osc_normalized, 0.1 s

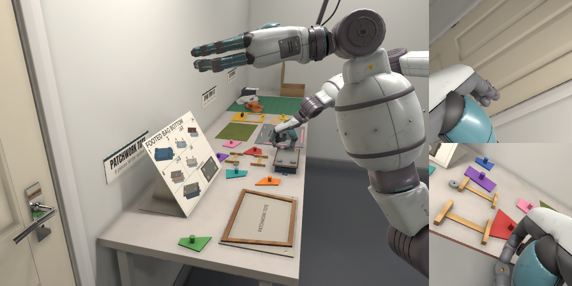R 747 -443 47, 0 0 -100, 98 -19 0, 8, tips 24 38 133, 27 76 135, 9 56 78. L 838 366 588, 89 -45 -9, -43 -88 19, 119, tips 21 14 152, 30 -130 154, 6 -130 154. Base. Camera 672 1017 636, 26 -89 -36, -96 -27 -1

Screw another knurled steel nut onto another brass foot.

[-0.005, -0.002, 0.000, -0.006, 0.007, -0.293, 1.00, 0.000, 0.000, 0.000, 0.000, 0.000, 0.000, 0.000, 0.000, 0.000, 0.000, 0.000, 0.000, 0.000, 0.000, 0.000, -1.00, 0.000, 0.000, 0.000, 0.000, 0.000, 0.000, 0.000, 0.000, 0.000, 0.000, 0.000, 0.000]
